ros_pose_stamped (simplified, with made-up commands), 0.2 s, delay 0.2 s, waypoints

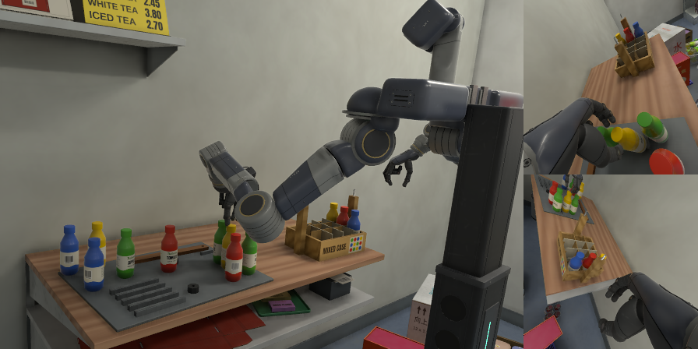R 390 -481 250, 0 0 -100, 78 63 0, 38, tips 15 21 124, 24 73 125, 7 73 125, -9 40 66, -21 39 60. L 514 242 169, 0 0 -100, -45 89 0, 40, tips 15 -19 124, 23 -74 125, 6 -74 125, -10 -40 66, -22 -40 59. Base. Camera -504 1070 564, 72 -67 -19, -67 -74 8
right_pose: {position: {x: 0.3896, y: -0.4806, z: 0.2496}, orientation: {x: 0.432, y: 0.902, z: 0.001, w: 0.000}}
right_gripper: {position: 0.0378}
right_thumb: {thumb_x: 0.0150, thumb_y: 0.0206, thumb_z: 0.1243}
right_index: {index_x: 0.0236, index_y: 0.0734, index_z: 0.1252}
right_middle: {middle_x: 0.0067, middle_y: 0.0734, middle_z: 0.1249}
right_ring: {ring_x: -0.0095, ring_y: 0.0401, ring_z: 0.0661}
right_little: {little_x: -0.0213, little_y: 0.0393, little_z: 0.0596}
left_pose: {position: {x: 0.5135, y: 0.2416, z: 0.1692}, orientation: {x: 0.233, y: -0.972, z: 0.000, w: 0.000}}
left_gripper: {position: 0.0403}
left_thumb: {thumb_x: 0.0151, thumb_y: -0.0191, thumb_z: 0.1244}
left_index: {index_x: 0.0234, index_y: -0.0744, index_z: 0.1253}
left_middle: {middle_x: 0.0063, middle_y: -0.0743, middle_z: 0.1249}
left_ring: {ring_x: -0.0102, ring_y: -0.0401, ring_z: 0.0662}
left_little: {little_x: -0.0216, little_y: -0.0395, little_z: 0.0593}
base: {forward: 0.0000, left: 0.0000, turn_left: 0.000}

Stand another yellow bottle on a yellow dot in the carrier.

right_pose: {position: {x: 0.3898, y: -0.4814, z: 0.2491}, orientation: {x: 0.432, y: 0.902, z: 0.001, w: 0.001}}
right_gripper: {position: 0.0379}
right_thumb: {thumb_x: 0.0152, thumb_y: 0.0204, thumb_z: 0.1244}
right_index: {index_x: 0.0237, index_y: 0.0728, index_z: 0.1253}
right_middle: {middle_x: 0.0067, middle_y: 0.0726, middle_z: 0.1251}
right_ring: {ring_x: -0.0095, ring_y: 0.0401, ring_z: 0.0654}
right_little: {little_x: -0.0209, little_y: 0.0394, little_z: 0.0599}
left_pose: {position: {x: 0.5150, y: 0.2406, z: 0.1678}, orientation: {x: 0.233, y: -0.972, z: -0.002, w: 0.001}}
left_thumb: {thumb_x: 0.0144, thumb_y: -0.0189, thumb_z: 0.1244}
left_index: {index_x: 0.0234, index_y: -0.0751, index_z: 0.1253}
left_middle: {middle_x: 0.0063, middle_y: -0.0740, middle_z: 0.1248}
left_little: {little_x: -0.0215, little_y: -0.0397, little_z: 0.0593}
base: {forward: -0.0005, left: -0.0001, turn_left: 0.000}
